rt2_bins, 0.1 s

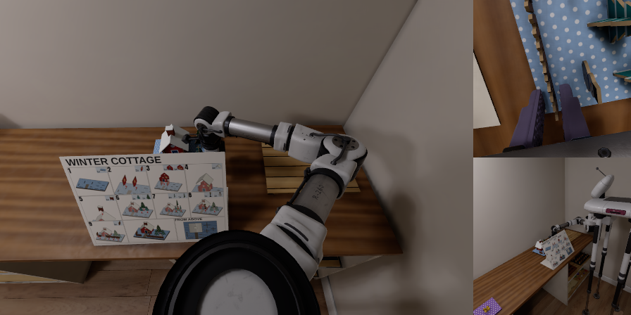R 687 84 42, 0 0 -100, 99 11 0, 18. Base. Head 0 53. Camera 244 0 666, 61 0 -80, 0 -100 0

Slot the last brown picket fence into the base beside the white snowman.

0 128 129 137 128 128 128 214 128 128 128 128 128
